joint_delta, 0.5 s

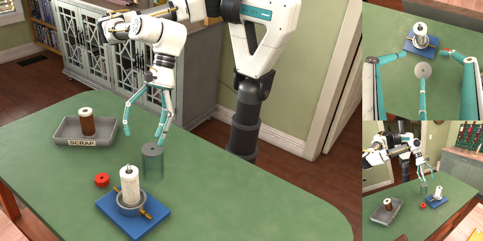R joints 73 35 -67 115 -121 91 -8, 530 -14 181, 45 16 -88, -12 -96 -23, 103, tips 0 -58 199, 50 29 199, -50 29 199. Torso joints 504. Camera 1010 551 744, -61 -56 -56, -69 73 2

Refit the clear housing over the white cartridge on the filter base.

R470529487550475487524501t500500500i500500500m500500500
